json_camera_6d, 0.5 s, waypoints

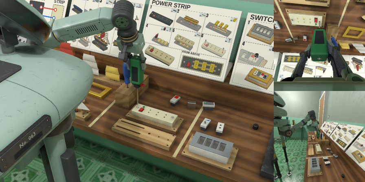R 0 -102 1159, 18 57 81, -91 -21 35, 41. Base. Camera 795, -1 -84 -55
{"arm": {"position": [0.000, -0.102, 1.159], "rotation": [-0.367, 0.797, -0.479, -0.913, -0.211, 0.349], "gripper": 0.041}, "base": [0.000, 0.000, 0.000]}

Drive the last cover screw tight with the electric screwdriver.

{"arm": {"position": [0.080, -0.106, 1.109], "rotation": [-0.396, 0.793, -0.463, -0.899, -0.233, 0.369], "gripper": 0.032}, "base": [0.000, -0.001, 0.000]}
